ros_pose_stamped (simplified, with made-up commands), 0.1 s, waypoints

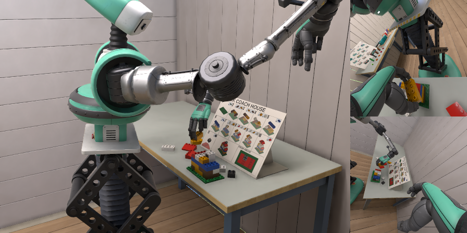R 524 -308 1287, 0 1 -100, 27 96 1, 77, tips 15 1 124, 24 93 125, 6 92 125, -10 40 66, -22 39 59. L 345 167 919, 0 0 -100, 63 78 0, 58, tips 15 -8 124, 24 -80 125, 6 -80 125, -10 -43 56, -22 -42 51. Base. Camera -20 -1161 1426, 19 94 -30, 98 -20 -1
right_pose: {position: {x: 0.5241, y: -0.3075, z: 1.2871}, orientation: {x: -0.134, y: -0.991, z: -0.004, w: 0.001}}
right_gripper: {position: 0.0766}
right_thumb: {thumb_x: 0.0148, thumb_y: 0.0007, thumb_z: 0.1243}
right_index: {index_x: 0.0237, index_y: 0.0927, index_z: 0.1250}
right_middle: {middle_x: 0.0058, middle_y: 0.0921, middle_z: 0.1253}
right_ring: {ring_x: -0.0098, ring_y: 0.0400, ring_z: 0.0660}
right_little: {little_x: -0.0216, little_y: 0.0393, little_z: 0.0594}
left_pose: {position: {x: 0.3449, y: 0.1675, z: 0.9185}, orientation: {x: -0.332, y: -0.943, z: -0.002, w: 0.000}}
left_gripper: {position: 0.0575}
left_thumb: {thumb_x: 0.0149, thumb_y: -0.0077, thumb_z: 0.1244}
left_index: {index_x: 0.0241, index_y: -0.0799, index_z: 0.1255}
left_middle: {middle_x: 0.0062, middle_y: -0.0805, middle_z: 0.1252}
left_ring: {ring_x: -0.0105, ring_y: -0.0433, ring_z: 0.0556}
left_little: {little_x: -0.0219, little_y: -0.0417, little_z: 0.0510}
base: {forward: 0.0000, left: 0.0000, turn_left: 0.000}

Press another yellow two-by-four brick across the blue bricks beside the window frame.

right_pose: {position: {x: 0.5235, y: -0.3076, z: 1.2880}, orientation: {x: -0.133, y: -0.991, z: -0.003, w: 0.003}}
right_gripper: {position: 0.0770}
right_thumb: {thumb_x: 0.0149, thumb_y: 0.0008, thumb_z: 0.1244}
right_index: {index_x: 0.0236, index_y: 0.0936, index_z: 0.1249}
right_middle: {middle_x: 0.0057, middle_y: 0.0920, middle_z: 0.1253}
right_ring: {ring_x: -0.0099, ring_y: 0.0402, ring_z: 0.0657}
right_little: {little_x: -0.0210, little_y: 0.0396, little_z: 0.0586}
left_pose: {position: {x: 0.3514, y: 0.1292, z: 0.9252}, orientation: {x: -0.392, y: -0.920, z: 0.000, w: -0.001}}
left_gripper: {position: 0.0422}
left_thumb: {thumb_x: 0.0170, thumb_y: -0.0427, thumb_z: 0.1184}
left_index: {index_x: 0.0222, index_y: -0.0627, index_z: 0.1228}
left_middle: {middle_x: 0.0056, middle_y: -0.0648, middle_z: 0.1216}
left_ring: {ring_x: -0.0107, ring_y: -0.0436, ring_z: 0.0553}
left_little: {little_x: -0.0213, little_y: -0.0411, little_z: 0.0519}
base: {forward: 0.0003, left: 0.0001, turn_left: 0.000}
